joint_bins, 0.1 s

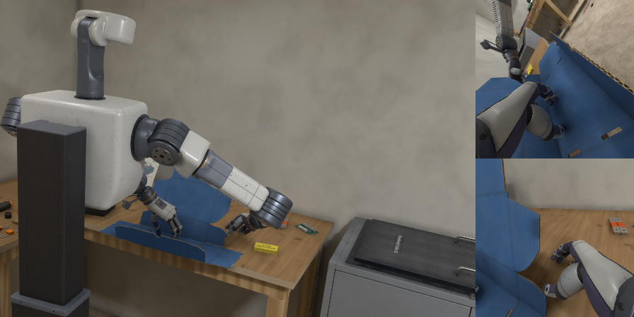R joints 32 55 -57 75 126 -28 -18, 568 -275 884, -4 71 -71, 100 6 0, 51, tips 15 14 124, 24 80 125, 6 81 125, -10 40 66, -21 40 59. L joints 60 22 -98 91 61 -31 -27, 475 -67 869, 31 -7 -95, 12 99 -3, 50, tips 15 -14 125, 24 -79 125, 6 -79 125, -10 -40 66, -22 -39 60. Torso joints 820. Base. Camera -1101 -704 1630, 94 24 -26, 27 -96 10

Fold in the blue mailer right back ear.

111 132 138 140 137 140 125 141 128 127 128 128 128 128 128 128 128 128 128 128 128 128 128 128 128 128 128 128 128 128 150 128 128 128 128 128 128 128 128 128 128 128 128 128 128 128 128 128 128 128
